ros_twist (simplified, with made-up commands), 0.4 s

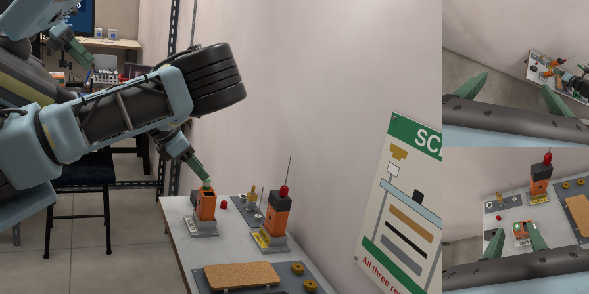R 524 -85 146, 66 -17 -74, -24 -97 0, 45. L 374 357 315, 66 -38 -65, -18 -92 35, 110. Base. Camera 37 -884 552, 52 78 -34, 85 -52 12

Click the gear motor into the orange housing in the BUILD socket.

right_twist: {linear: {x: 0.156, y: 0.021, z: -0.018}, angular: {x: -0.02, y: 0.01, z: 0.00}}
right_gripper: {position: 0.040}
left_twist: {linear: {x: 0.000, y: 0.000, z: 0.000}, angular: {x: 0.00, y: 0.00, z: 0.00}}
left_gripper: {position: 0.110}
cmd_vel: {linear: {x: 0.000, y: 0.000}, angular: {z: 0.000}}
